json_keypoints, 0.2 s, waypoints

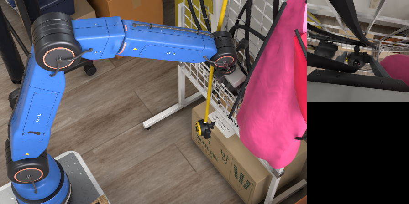R 54 -783 700, 1 -29 -96, -100 -1 -1, 88. Camera -707 -50 2130, 50 -27 -82, -53 -84 -5
{"arm": {"points": [53.0, -748.7, 814.6, 108.0, -783.1, 700.2, 0.2, -783.8, 699.4]}}

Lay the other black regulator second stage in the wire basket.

{"arm": {"points": [52.9, -742.9, 851.6, 107.2, -775.5, 736.3, -0.6, -775.3, 735.8]}}
